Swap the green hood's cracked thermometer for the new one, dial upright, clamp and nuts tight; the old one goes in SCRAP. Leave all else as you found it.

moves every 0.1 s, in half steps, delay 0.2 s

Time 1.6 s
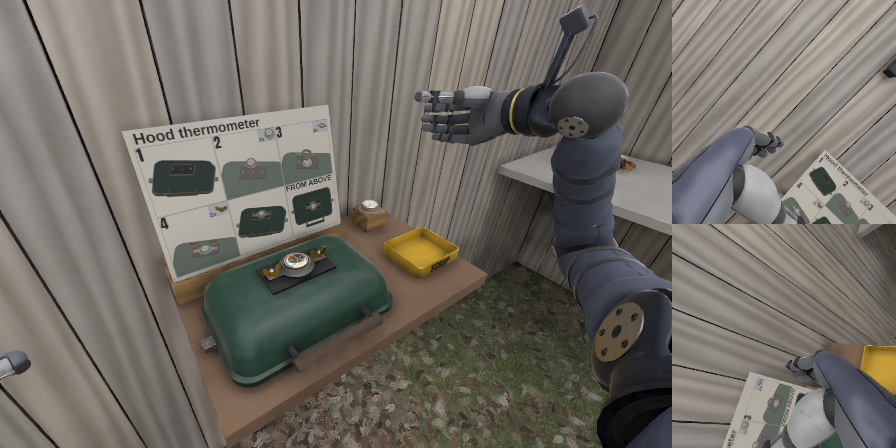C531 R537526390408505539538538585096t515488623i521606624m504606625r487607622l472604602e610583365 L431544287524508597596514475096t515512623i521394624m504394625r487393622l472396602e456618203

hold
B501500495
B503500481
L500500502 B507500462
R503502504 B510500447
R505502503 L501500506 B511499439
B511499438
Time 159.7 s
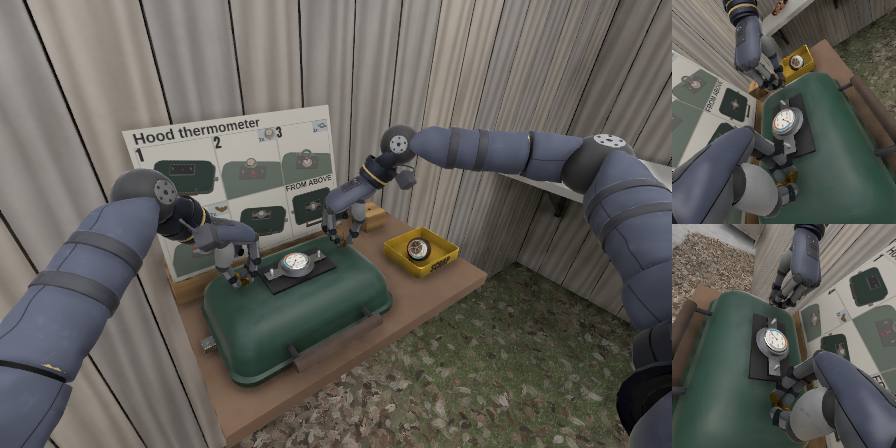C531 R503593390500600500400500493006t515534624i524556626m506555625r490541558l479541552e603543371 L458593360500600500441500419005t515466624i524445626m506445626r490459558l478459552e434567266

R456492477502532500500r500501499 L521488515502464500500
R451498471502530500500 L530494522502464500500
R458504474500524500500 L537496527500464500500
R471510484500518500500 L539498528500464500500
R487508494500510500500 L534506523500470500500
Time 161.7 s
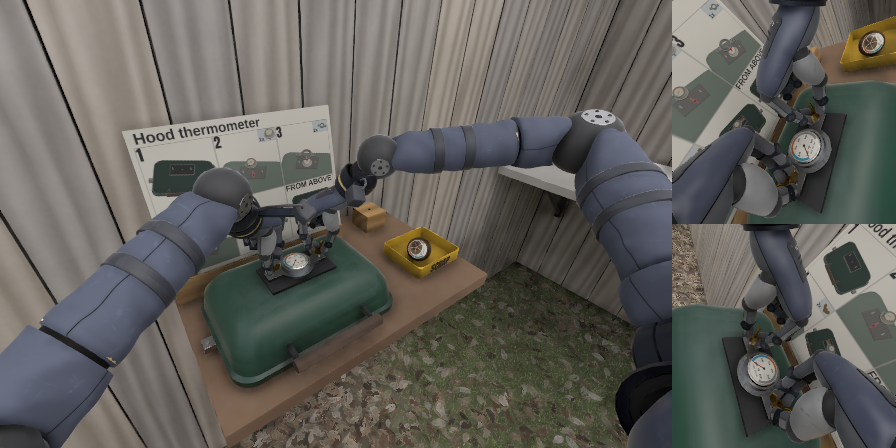C531 R491594383500600501403500525006t515534624i524556626m506555625r490542557l478541552e593535370 L470594368500600500489500401005t515466624i524445626m506445626r490458557l478458552e438564271

hold
L500500500
R500504500 L500504500
R500508500t500506499i499497499m500498499 L500508500t499494498m500503498
Rt500502500i500499500m500499500 Lt500498500i500501500m500501500
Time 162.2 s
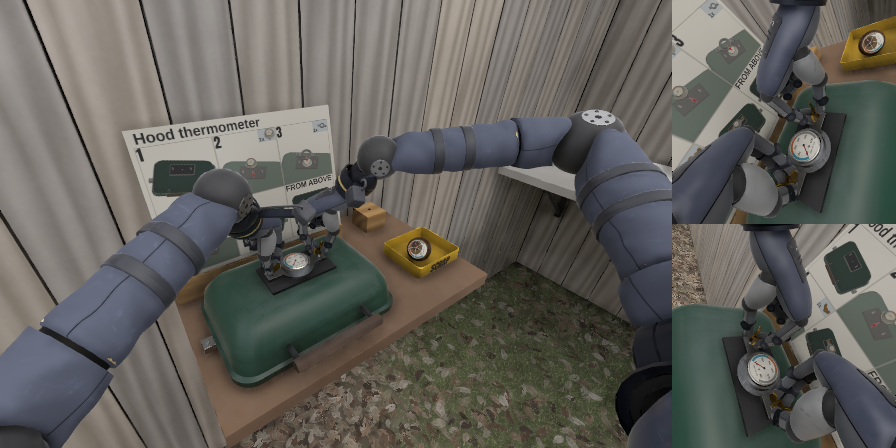C531 R491594383500600501403500525006t515534624i524556626m506555625r490542557l478541552e593535370 L470594368500600500489500401005t515466624i524445626m506445626r490458557l478458552e438564271

Rt500499500i500501500m500501500 L500502500t500501500i500499500m500499500
Rt500498500i500502500m500502500 Lt500502500i500497500m500497500
Rt500497500i500503500m500503500 Lt500503500i500496500m500496500
Rt500496500i500504500m500504500 Lt500504500i500495500m500495500
Rt500496500i500507500m500508500r500499502l500499502 Lt500505500i500492500m500492500r500501502l500500502
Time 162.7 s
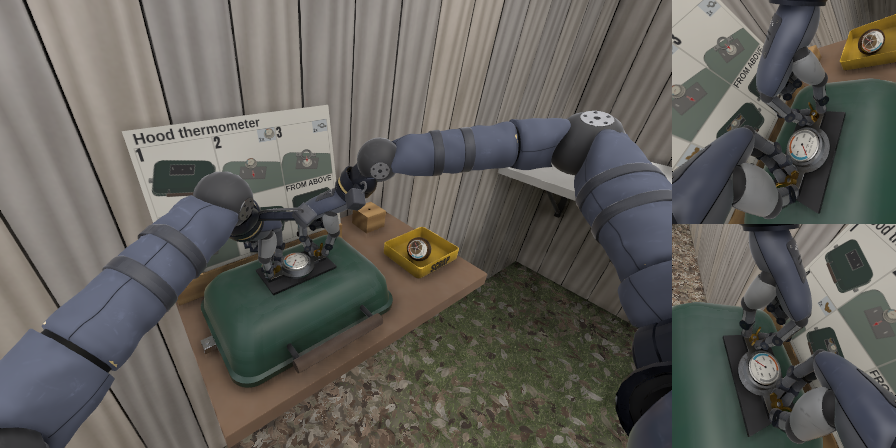C531 R491595383500600501403500525010t515532624i524558626m506557626r490542557l478541552e593535370 L470595368500600500489500401010t515468625i524443626m506443625r490458557l478458552e438564271

Rt500498500r500498506l500498506 Lt500502500r500502506l500500503
Rr500500505 Ll500501503
Rr500499503l500499503 Ll501502505
R500496500r500500502l500500502 L500496500i500498500r500500502
R502476500r500500502 L500474498i500498500r500500502
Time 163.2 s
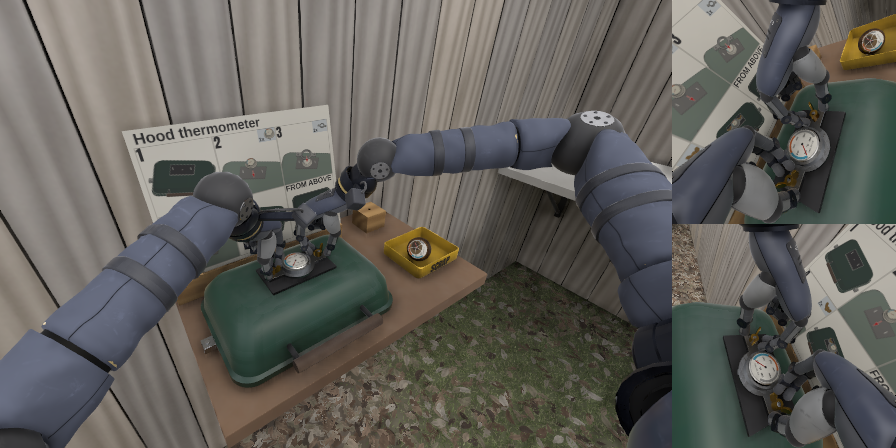C531 R491595383500600501403500525021t515529625i524564625m506565626r490541562l478539557e593535370 L470595368500600500489500401021t515472625i524436625m506435625r490460562l478460555e438564271

R504454499500500502500r500500502l501500502 L497454494502500500500m501500500r500500502l500500502
R512456498504504514500r500500502e531488491 L496458488514498498500r500500502e482484478
R518474499508506523500r500500502 L493472483524494498500i500501500r500500502
R520484499509506529500r500500502l500500501 L493482481530492499500
R522486501509506531500 L493488479532494497500
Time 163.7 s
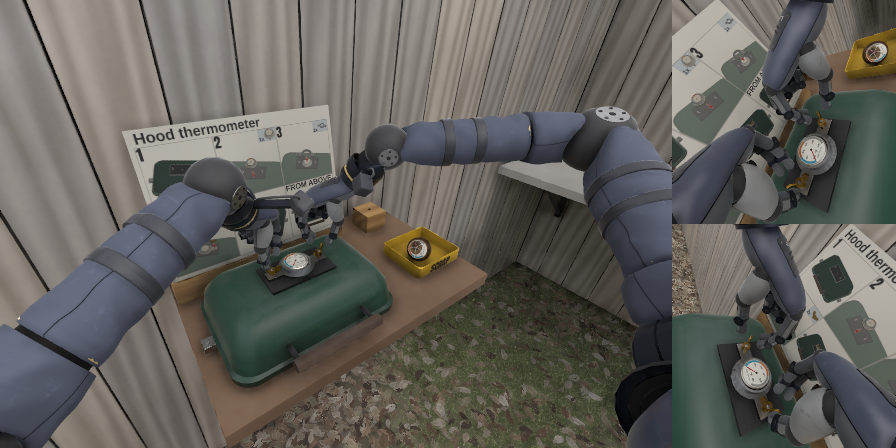C531 R493587383491600504404491527021t515529625i524565626m506565626r490541565l479539559e600534369 L469587367500600510491510401022t515472625i524434625m507435625r490460565l478460559e434562267

R524488500509508531500 L493488479532494497500
R522488501509508529500 L493488479530494497500
R522488499509506529500 L493488479530494497500
R522490499508506527500 L491490479530494497500
R514494500505504517500 L496494486518496499500
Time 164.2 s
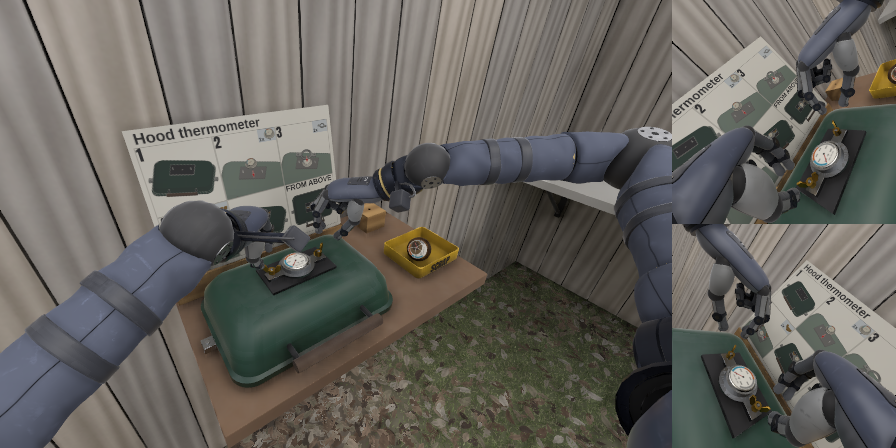C531 R498583384464593513413462531021t515529625i524565626m506565626r490541566l478539560e616542366 L467583362501592538497538408021t515472625i524435625m507435625r490460566l478460559e427569254

L499498496506498499500
hold
hold
Li500499500
Lt515493499i501487501m500495502r500500501
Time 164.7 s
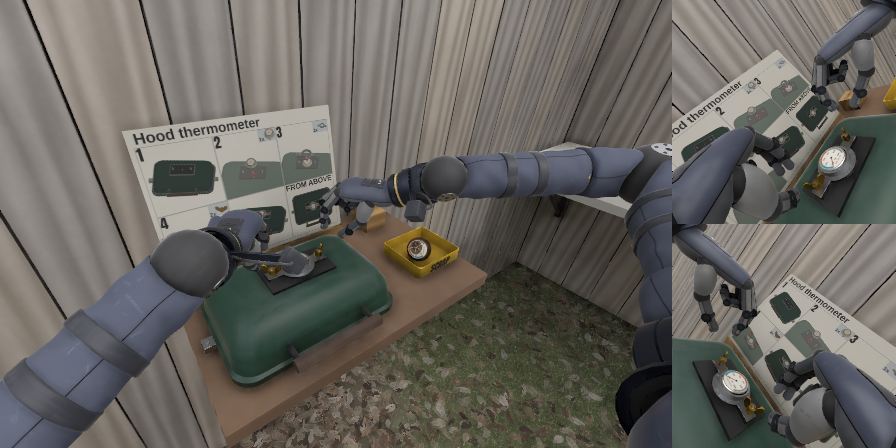C531 R499582384458589516417455532021t515529625i524565626m506565626r490541566l478539560e620546365 L466582361501589546499546411021t515472625i524435625m507435625r490460566l478460559e426573250

Lt539476491i502464498m500472505r500500517l500501506
Lt549458476i503440486m499439496r496473548l497493530
Lt536445461i502440475m498427481r493421546l487458544
Lt504444455i500460477m498441472r493402517l478424524
Lt490462469i500481485m498469478r496424488l483429500
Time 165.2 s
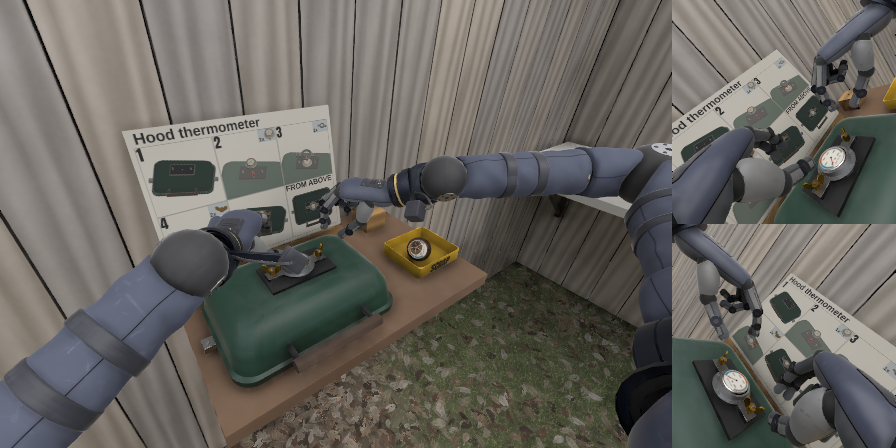C531 R499582384458589516417455532021t515529625i524565626m506565626r490541566l478539560e620546365 L466582361501589546499546411040t567434604i527378615m506378624r486435614l476453590e426573250

Lt492484486i499496496m499493494l494464490
Lt497500501i497507507m499509508r500490491l500489492
Lt498515511i491538524m499550522r501520512l501505503
Lt489529514i491569526m500591502r504571513l506536511
Lt477540509i495581514m502590468r507596480l515570493
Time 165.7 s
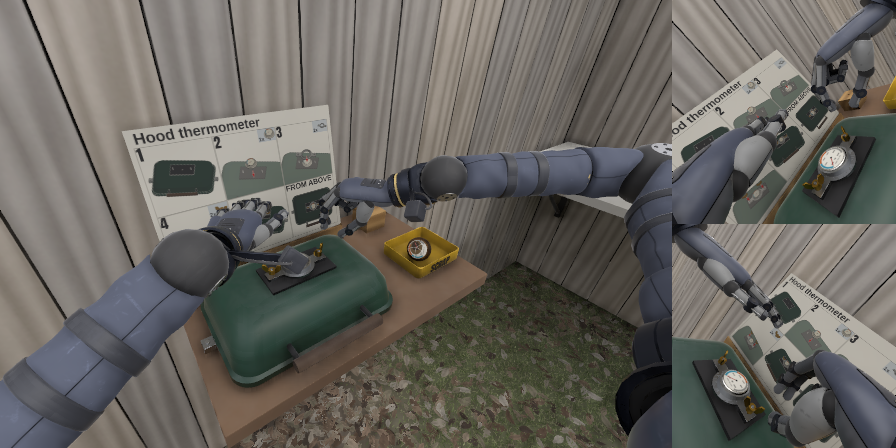C531 R499582384458589516417455532021t515529625i524565626m506565626r490541566l478539560e620546365 L466582361501589546499546411010t557405583i520381618m504379623r483371610l460388595e426573250

Lt468543496i499554502m503557452r506575454l516567467
Lt474531493i501524497r504532452l507539458
Lt486517494i500506498r501505477l504510472
Lt493507497m500501494r500500492l504500493
Lt497503498i500505499r500500497l501500497
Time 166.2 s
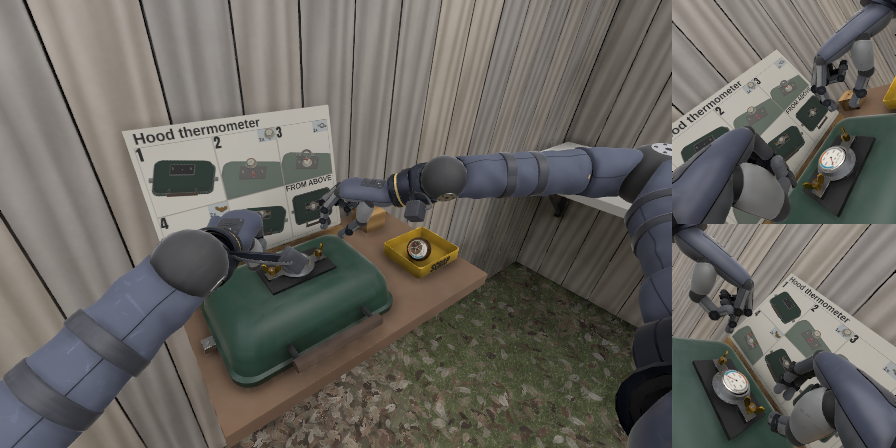C531 R499582384458589516417455532021t515529625i524565626m506565626r490541566l478539560e620546365 L466582361501589546499546411000t524453582i517447626m506456578r490460569l476462563e426573250

Rt515506500i501513501m500505502r500499501 Li500504499
Rt539523491i503538498m500528505r499500517l500499506 Li501504499
Rt549542476i503564483m500559497r496526548l497508530 Li500501500
Rt536555461i502561473m498572482r493578546l487542544
Rt504557455i500539476m498555477r493598517l481574526
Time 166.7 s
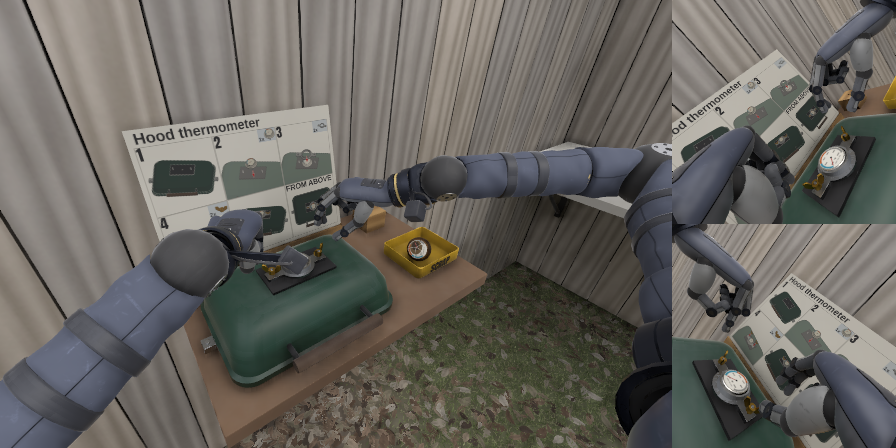C531 R499582384458589516417455532034t552548618i526602624m507593631r489541587l480538569e620546365 L466582361501589546499546411000t521456580i518453624m506457574r490460566l477462560e426573250

Rt493536469i500517485m498528482r496576488l483573497
Rt489516488i499504496m499510491l493540487
Rt495500502i496490510m499498501r500510491l499515489
Rt496487510i490460526m499461518r501483510l501497502
Rt489473513i491429527m500413505r504430514l506461514
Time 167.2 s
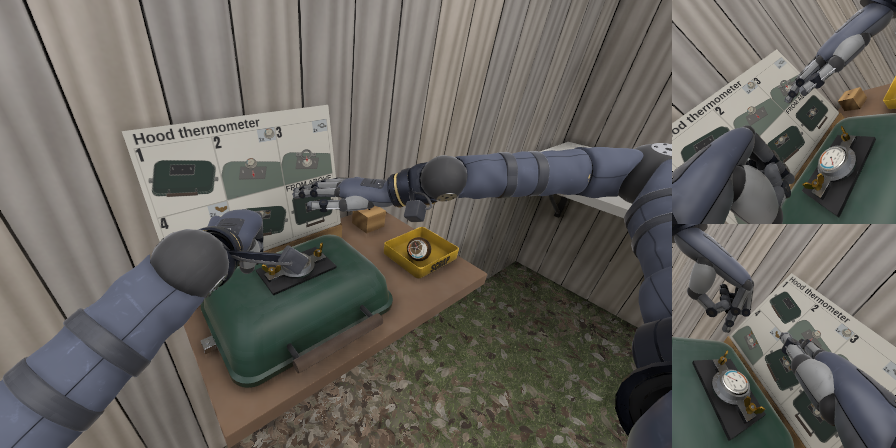C531 R499582384458589516417455532025t559601576i524636605m504646609r483640602l460618590e620546365 L466582361501589546499546411000t521456580i517452625m506457574r490460566l477462560e426573250

Rt478460509i496421514m502406470r507403481l515427496
Rt467454496i499448502m503437450r506423455l516430468
Rt475468495r504467452l506460458
Rt486482495i500492498l504490471
Ri501494498m500499496r500500492l504500490
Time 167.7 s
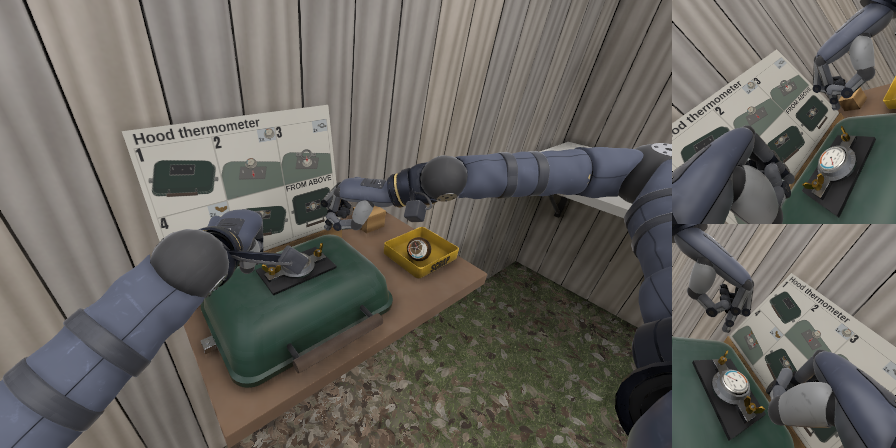C531 R499582384458589516417455532000t529551583i516554626m506544579r490540575l474538570e620546365 L466582361501589546499546411000t521456580i517452625m506457574r490460566l477462560e426573250

R497504496t498498499i500496499r500501497l502500496 L500504500
R483524484t497498498i500498499 L502530510
R470544474502500502500i500499500r500500499 L503558518
R475546480 L500562516
R488538490500500500500 L499548506
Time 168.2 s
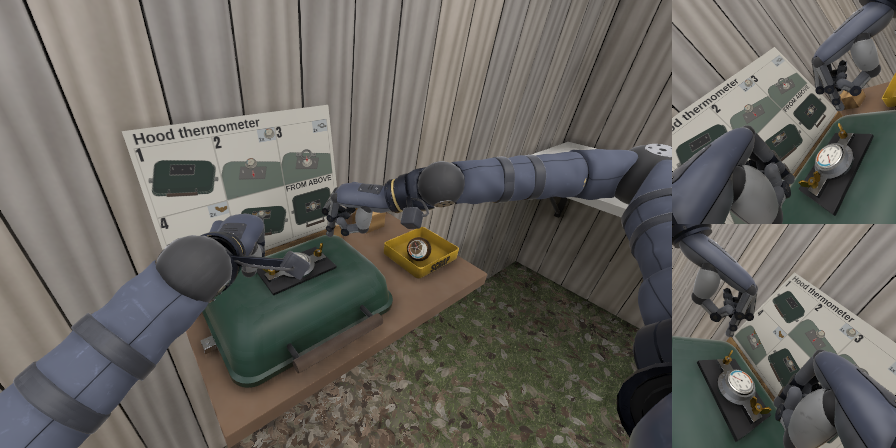C531 R496587381457589516417454531000t521544580i517548625m506543575r490541566l478539559e617547367 L467589363501589545499545411000t521456580i517452625m506457574r490460566l477462560e427576251

R497530494 L502526500
R500528498 L502508498
R500518500
hold
hold
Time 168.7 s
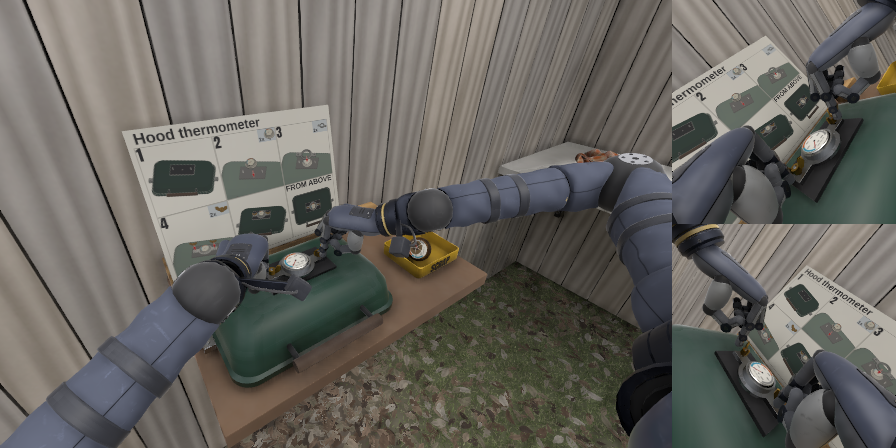C531 R495596379457589516417454531000t521544580i517548625m506543575r490540566l478539559e615551368 L467595364501589546499546411000t521456580i517452625m506457574r490460566l477462560e428581251

hold
hold
hold
R491500495 L493500507
R483500493e483494507 L486500514
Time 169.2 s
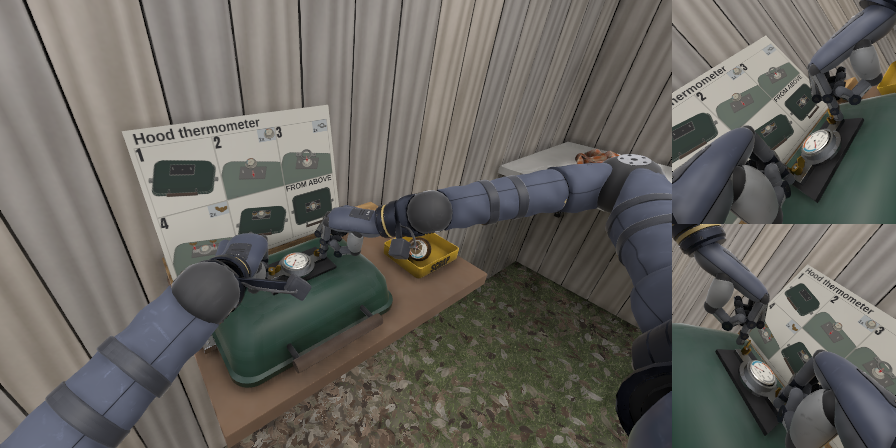C531 R494595379457589516417454531000t521544580i517548625m506543575r490540566l478539559e615551368 L466595364501589546499546411000t521456580i517452625m506457574r490460566l477462560e428581251

R473500498e469488509 L487500522
R469500507 L497500531
R471500525 L512500537e515492532
R480502540i499504502 L528502534i499496501e517494534
R505502548i499505502 L544502511i499495502
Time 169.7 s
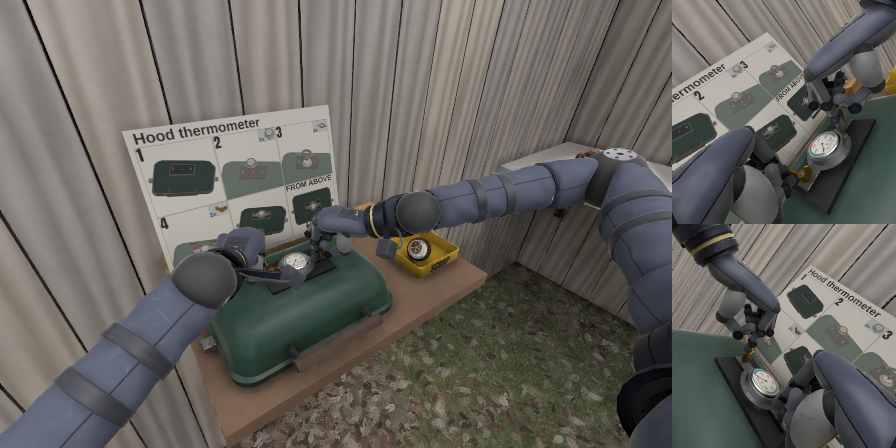C531 R488595380457589516417454531000t521544580i518544623m506543575r490540566l478539559e608549370 L465595370501589545499545411000t521456580i518455623m506457574r490460566l477462560e430579256

R533500543i499505502 L554500485
R556502520 L538500458i500499500
R558500481 L507500444i500499500
R529500451 L467500457i501504499
R488500439 L441498485
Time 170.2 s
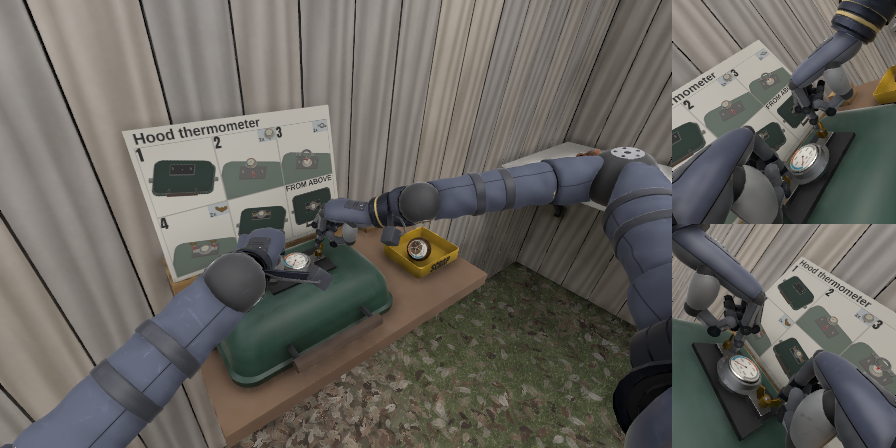C531 R496596386457589516417454532000t521544580i517551626m506543575r490540566l478539559e616549368 L473596365500589546499546411000t521456580i516447626m506457574r490460566l477462560e430581254

R454500463i500498499 L445500527500500500500
R437502498i500499500 L468502554i500502499
R453502536e454484513 L514502552e521492543
R489502558i500503501e484482502 L548502533i499496501e523498541
R532500550i499506502 L560500493i499497501
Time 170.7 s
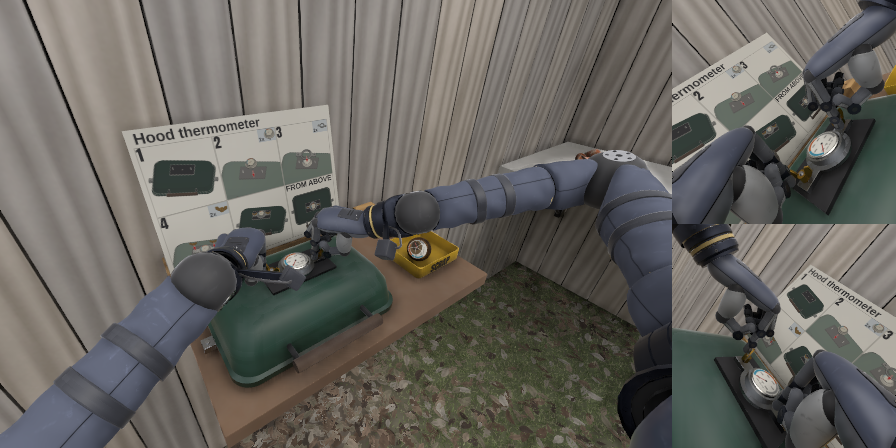C531 R487596381458589516417455531000t521544580i518543623m506543575r490540566l478539559e607549370 L466596371501589545499545411000t521456580i518457623m506457574r490460566l477462560e430579256

R561502527i499506502 L546500456i499498501
R556500483 L505500444i499500500
R532498448i499502501 L466500453i500503499
R487498441 L446498488
R451500459i500498499 L443500525i501506498
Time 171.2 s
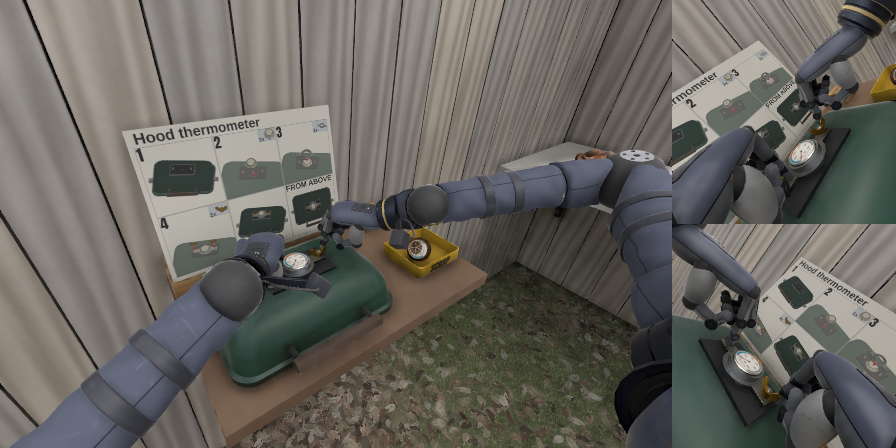C531 R497596383457589517417454532000t521544580i516554626m506543575r490540566l478539559e617550367 L471596363501589546499546411000t521456580i517449626m506457574r490460566l477462560e428581252

R439502495i501496499e440486519 L474502551i500501500
R451502538i500498499 L515502556i499500500e524490549
R493500558 L549502529i499497501
R533502554 L562500492i499496501
R556502522i499505502 L542500459i499497501
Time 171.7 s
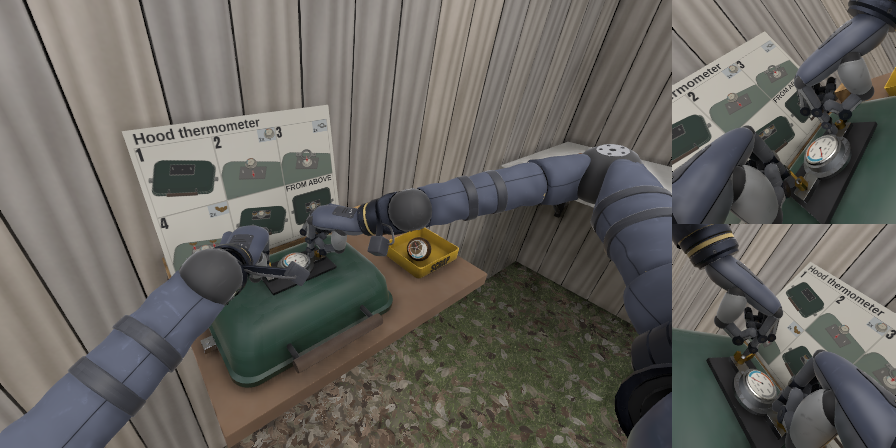C531 R488596386458589516416455531000t521544580i518545623m506543575r490540566l478539559e607547370 L469596371500589545499545411000t521455580i518454624m506457574r490460566l477462560e431579258

R558500481i499504501 L509498442i499500500
R529498451i499503501 L467498455i500503499
R490498439i500499500 L443498485i501506498
R454500463i500496499 L447500526i501507498
R434502494i500497499 L472502555i500503499
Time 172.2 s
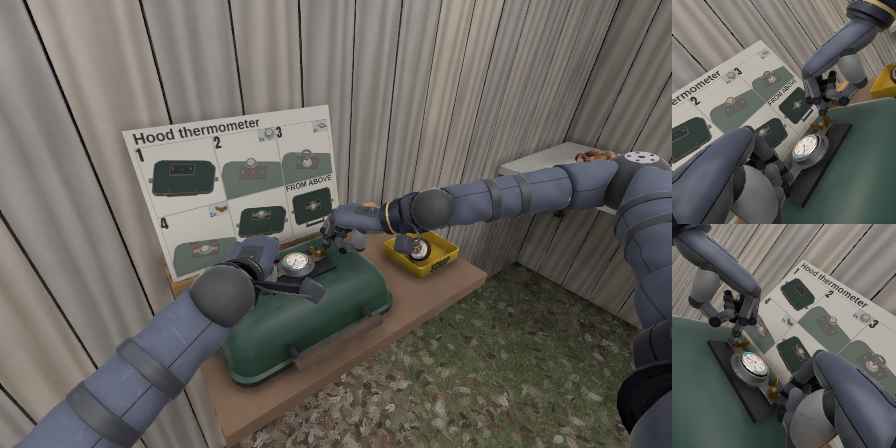C531 R496596381457589517417454532000t521544580i516553626m506543575r490540566l478539559e616550368 L468596363501589546499546411000t521456580i517453624m506457574r490460566l477462560e428581251

R453502536i500498499 L515502554i500501499e522490547
R489502558e488484502 L548502533
R530500550i500502501e523486490 L557500491i499497501
R559502527 L548500456
R556500485 L507500444i500501500
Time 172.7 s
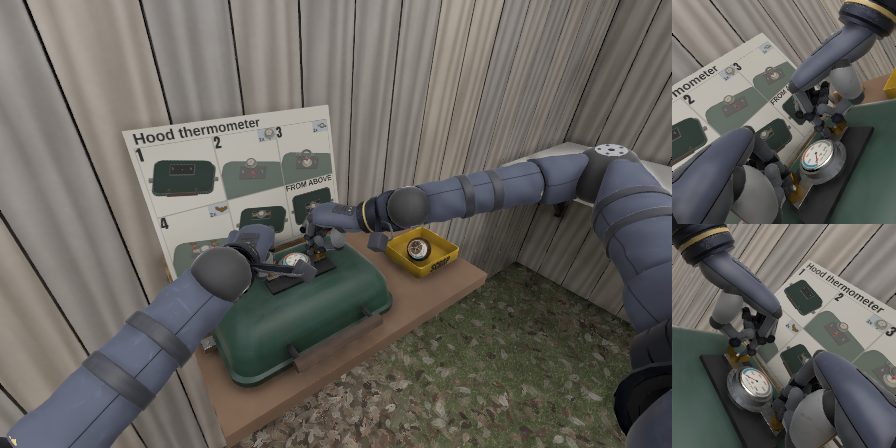C531 R491596387458589516417455531000t521544580i517548624m506543575r490540566l478539559e609547370 L472596370501589546499546411000t521456580i517453624m506457574r490460566l477462560e431580258

R533500450i500499499 L470500452i501505498
R493500444 L449498484i501506498
R463500459i500498499 L450500514i501505498
R453500487 L467502534i500503499
R459502510 L490502540i500499500
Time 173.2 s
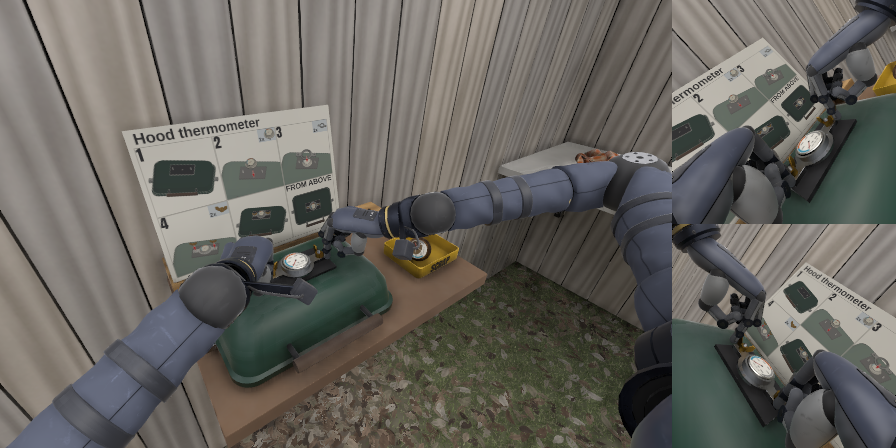C531 R494596379457589517417454531000t521544580i518546623m506543575r490540566l478539559e614550368 L466596364501589546499546411000t521456580i519459622m506457574r490460566l477462560e428580251

R473500524i499501501 L511500535i499497501
R484500529i499501501 L522500527i499497501
R495500531i499503501e494490501 L529500516i499494503
R503500530i499503501e498486498 L532500509
R511500529i499505502e506494497 L535500507
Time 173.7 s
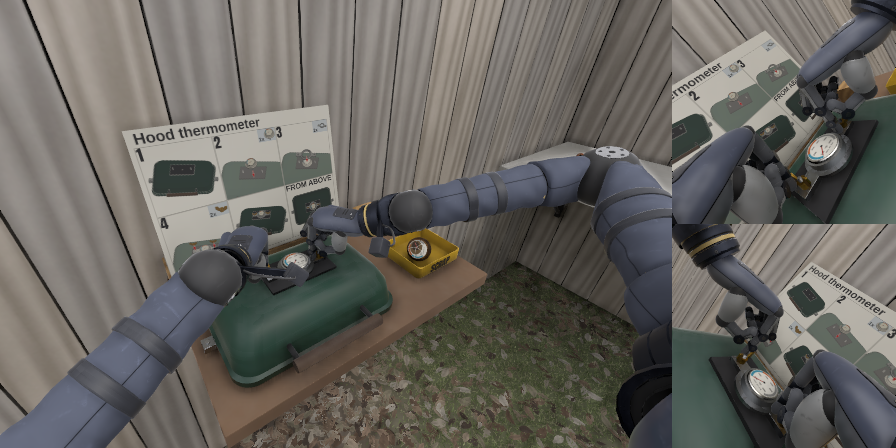C531 R487596382458589516416455531000t521543581i519538621m506543575r490540566l478539559e607548370 L465596371500589545500545411000t521456580i519462620m506457574r490460566l477462560e431580257

R515498530i499507502 L539500506i499495502
R515498528i498508502 Li499495502
R514498526i498508503 L535500507
Ri498509503
Rt501502499i498509503
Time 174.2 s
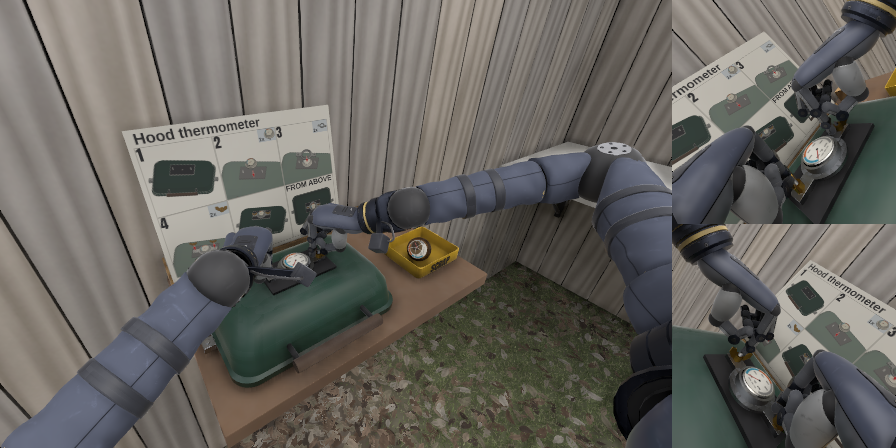C531 R487597383457589515416455530000t520542581i519540622m506543575r490540566l478539559e608548370 L467596370499589546500546411000t521456580i518458622m506457574r490460566l477462560e431580257

R512498524t501503499i498510503 L528500510i499498501
R508498515i498511503 L516500510
R503498504i497512504 L503500506e495494495
R502498498t500502499i497512503 L494502499e490492485
R501494492t500501500i498511503 L489496492
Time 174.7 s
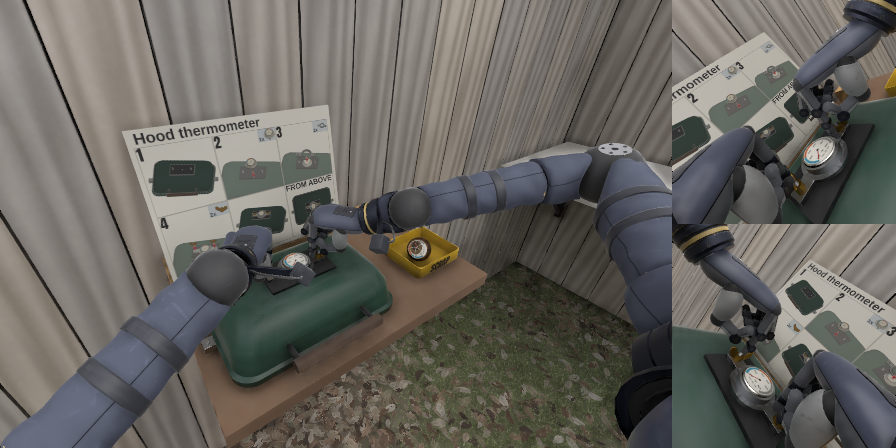C531 R488597383458589516416455531000t521543580i518543623m506543575r490540566l478539559e608548370 L467596371500589546499546411000t521456580i518459622m506457574r490460566l477462560e431580257

R499468492i497512503 L490470489
R503440495i498511502 L492444487i499497501
R534434495503498504500i500502500 L494436464504500501500
R567444491504498510500i501496499 L496442438508500501500
R590452490504500512500i501495499 L498450419512500500500
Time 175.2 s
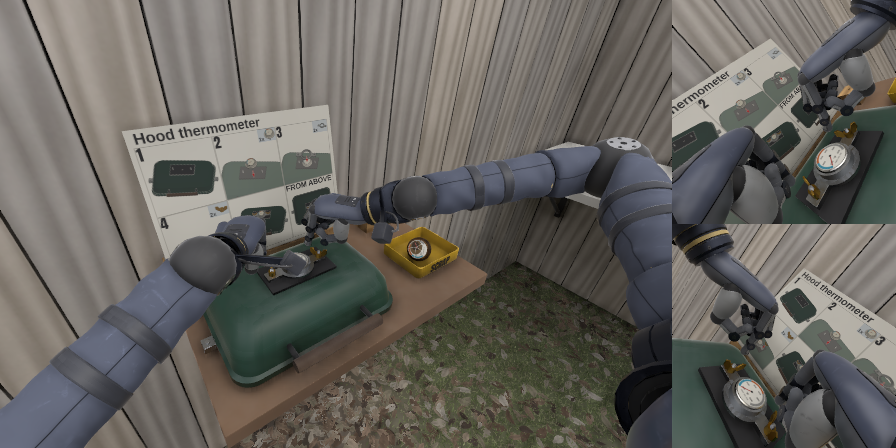C531 R490587382456588517417453531000t521544580i516553626m506543575r490540566l478539559e612544368 L464587367501588547499547412000t521456580i518454624m506457574r490460566l477462560e427575253

R598456491504500512500 L498456411512500500500
R598460493504500512500 L496460410512500498500e473494417
R590464492504500512500 L495464416512500498500
R558478495 L498476448
L501492482
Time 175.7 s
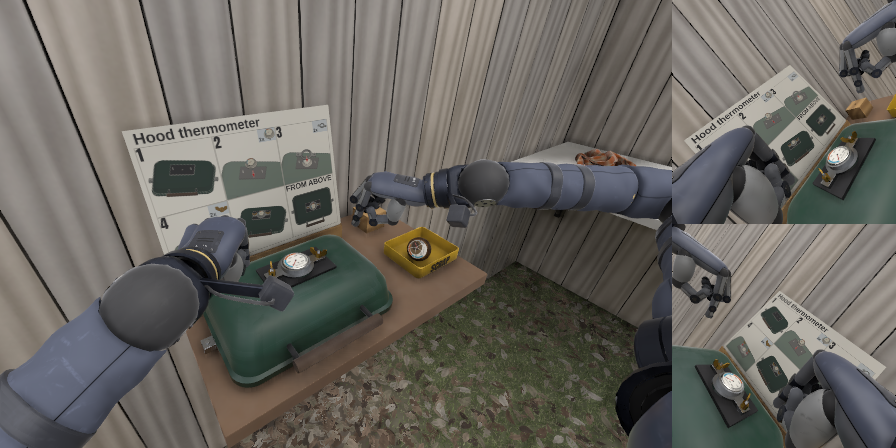C531 R515575379447582520423443529000t521544580i517548625m506543575r490540566l478539559e639556354 L463575345500582557499557418000t521456580i517454624m506457574r490460566l477462560e420574233

L498502500500502500500
R496504503
L500500500500500500500
hold
hold
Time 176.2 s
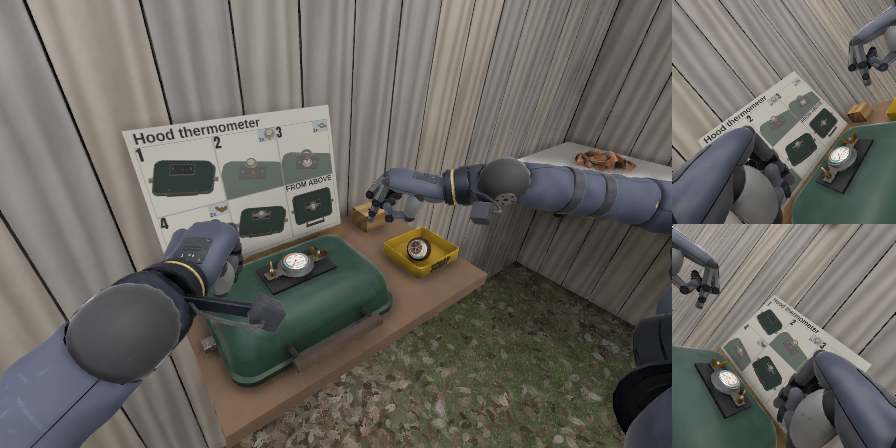C531 R517574379446582520423443529000t521544580i517548625m506543575r490540566l478539559e641558352 L463574342501582558499558418000t521456580i517454624m506457574r490460566l477462560e420574230

Li500498501
Lt500500508i499490503m500500504r500500501
Lt498509529i499471505m499495522r500502513l501501505
Lt496533543i501456503m498472544r499489539l501499526
L500500500t495551534i503458499m498448544r497453554l497475546
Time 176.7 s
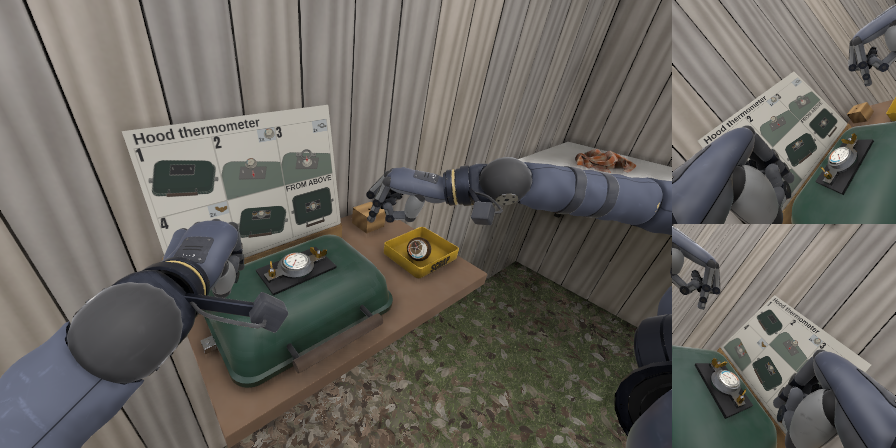C531 R517574379446582520423443529000t521544580i517548625m506543575r490540566l478539559e641558352 L463574342501582558499558418000t521456590i516443627m506457581r490461569l478462561e420573231

Lt496546516i505468495m499448528r498435541l493445540
Lt498529501m500467509r499451517l494439517
Lt499512498i502489497m500482500r500477500l497457497
Lm500491499r500489498l501484495
Ll501494497
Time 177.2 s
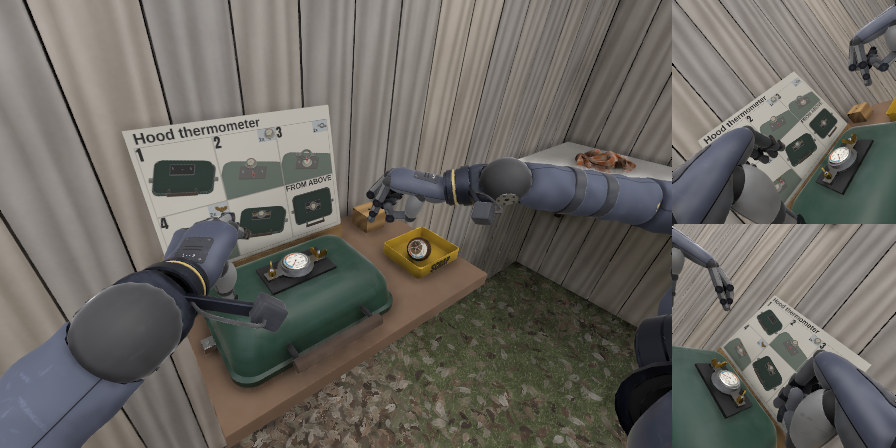C531 R517574379446582520423443529000t521544580i517548625m506543575r490540566l478539559e641558352 L463574342501582558499558418096t515510624i521399626m504400626r488401623l472403606e420573231

Ll501497498
Rt500500508i499509503m500500504r500500501
Rt498491529i499528505m499501520r500498513l500498506
Rt496467543i501542503m498529544r498512541l500501527
Rt495449534i503547497m498555545r497544553l497525546
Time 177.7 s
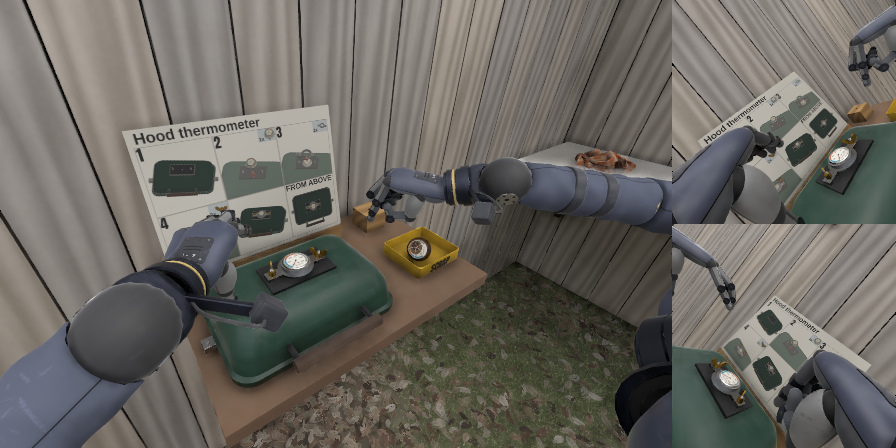C531 R517574379446582520423443529000t520542599i516565628m506543587r490538574l478537563e641558352 L463574342501582558499558418096t515512623i521394624m504394625r488393622l473398604e420574231

Rt496454515i505533495m499553528r497561541l492559539
Rt498471500m500537508r499551516l493560518
Rm500517500r501529501l498542497
Rr501513498
Rr500507499l501507496
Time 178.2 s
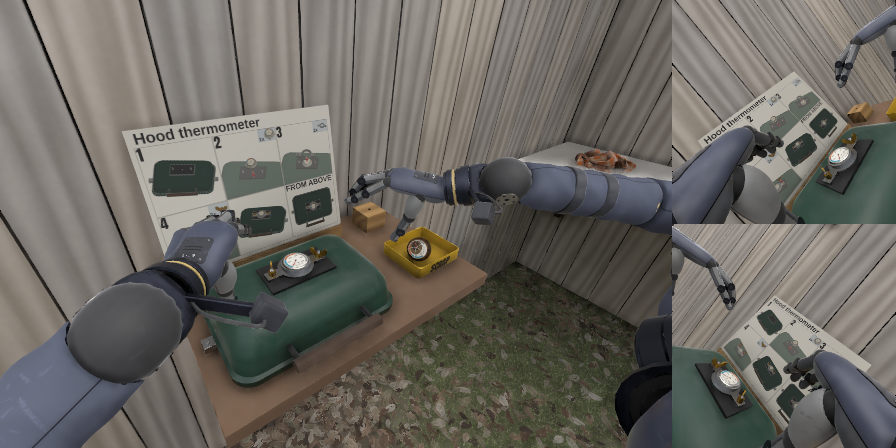C531 R517574379446582520423443529096t515490623i521603625m504602626r487600623l471597606e641558352 L463574342501582558499558418096t515512623i521394624m504394625r488393622l473398604e420574231

Rt500499500
hold
hold
hold
hold
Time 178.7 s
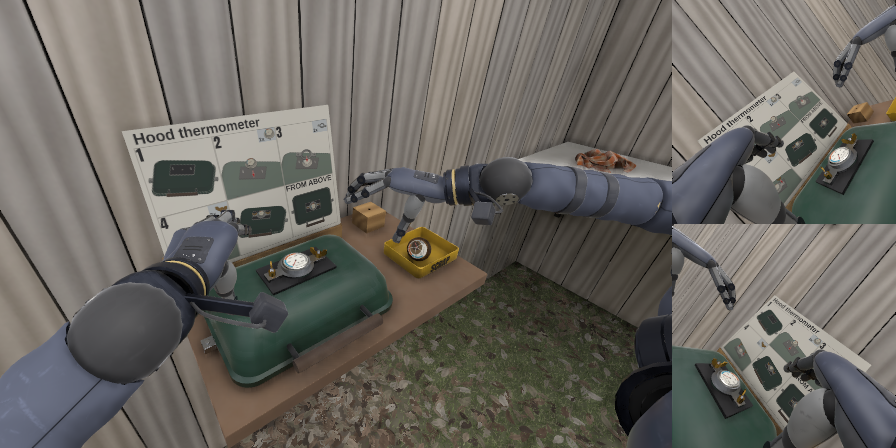C531 R517574379446582520423443529096t515488623i521604625m504606625r487607622l472602604e641558352 L463574342501582558499558418096t515512623i521394624m504394625r488393622l473398604e420574231

hold
hold
hold
hold
hold
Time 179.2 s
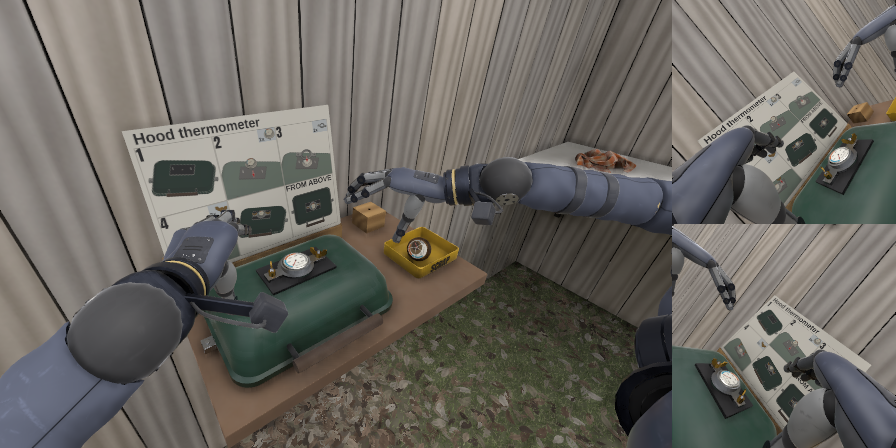C531 R517574379446582520423443529096t515488623i521604625m504606625r487607622l472602604e641558352 L463574342501582558499558418096t515512623i521394624m504394625r488393622l473398604e420573231

done
